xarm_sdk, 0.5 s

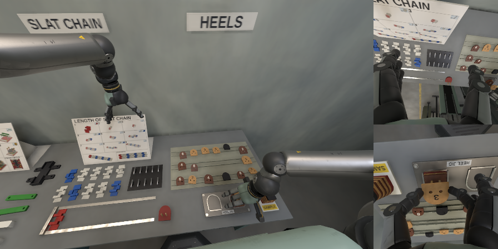R 280 -296 877, 8 2 -100, 3 100 2, 46, tips 0 -33 145, 23 79 145, 0 31 146, -23 79 145. L 639 221 1148, 0 0 -100, 0 -100 0, 126, tips 0 76 145, 23 -74 147, 0 -74 147, -23 -74 147. Base. Camera 135 -13 1544, 71 -10 -69, -14 -99 0
right.set_servo_cartesian([280.0, -296.4, 876.6, 178.9, 4.3, 178.4])
right.set_gripper_position(312)
right.move_thumb(0.0, -32.8, 144.7)
right.move_index(23.0, 78.9, 144.7)
right.move_middle(0.0, 31.2, 146.3)
right.move_ring(-23.0, 78.9, 144.7)
left.set_servo_cartesian([639.4, 220.5, 1147.7, -179.9, 0.1, 0.0])
left.set_gripper_position(850)
left.move_thumb(0.0, 75.7, 144.9)
left.move_index(23.0, -74.1, 146.5)
left.move_middle(0.0, -74.1, 146.5)
left.move_ring(-23.0, -74.1, 146.5)
base.move(0.0, 0.0, 0.0)

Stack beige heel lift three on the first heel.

right.set_servo_cartesian([280.8, -296.5, 869.2, 178.9, 4.3, 178.4])
right.set_gripper_position(215)
right.move_thumb(0.0, -16.6, 140.5)
right.move_index(23.0, 78.6, 144.8)
right.move_middle(0.0, 6.3, 139.0)
right.move_ring(-23.0, 78.6, 144.8)
left.set_servo_cartesian([640.0, 220.8, 1147.0, -180.0, 0.1, 0.0])
base.move(0.0, 0.1, 0.0)
